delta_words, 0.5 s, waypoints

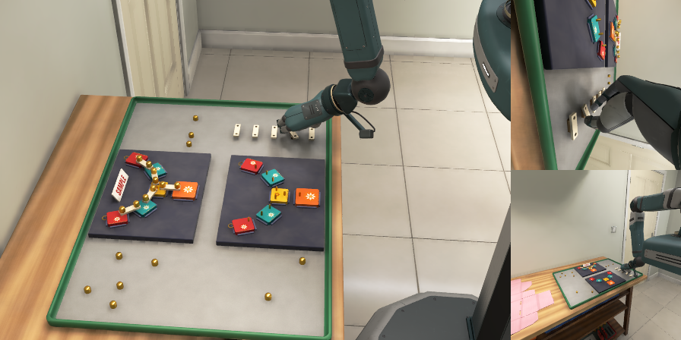R 76 913 1188, -20 76 61, -95 0 -31, 6, tips 15 32 124, 15 62 125, 6 43 74. Base. Camera 945, -1 66 75, 100 1 0

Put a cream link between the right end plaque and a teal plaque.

R up 8 tipnear 3 cw 2 tipright 1 open 4t500493500i500507500m500500500 B500500500
